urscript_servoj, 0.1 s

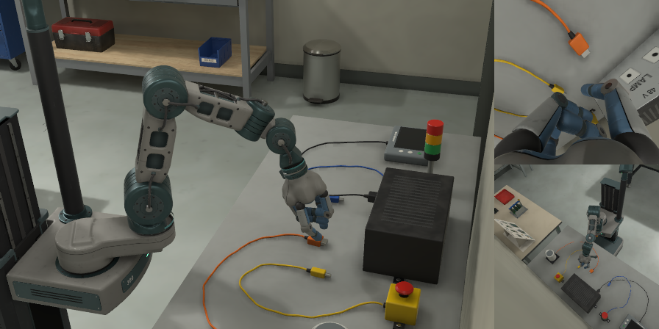R joints -23 -2 7 118 14 36 22, 607 174 940, 37 -4 -93, 92 -11 37, 0, tips 0 22 128, 24 0 158, 0 -18 95, -24 0 157. Torso joints 546. Base. Camera 823 -1148 1902, -25 83 -50, 96 26 -4
servoj([-0.4037, -0.0318, 0.1141, 2.0599, 0.2396, 0.6243, 0.3827])
rq_move(255)
set_thumb([0.000, 0.022, 0.128])
set_index([0.024, 0.000, 0.158])
set_middle([0.000, -0.018, 0.095])
set_ring([-0.024, 0.000, 0.157])
set_torso([0.546])
set_base([0.000, 0.000, 0.0000])

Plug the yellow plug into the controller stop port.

servoj([-0.3498, -0.0137, 0.0347, 2.1794, 0.2155, 0.5713, 0.3462])
set_thumb([0.000, 0.028, 0.120])
set_index([0.024, 0.000, 0.157])
set_middle([0.000, -0.023, 0.095])
set_base([0.000, 0.000, 0.0005])
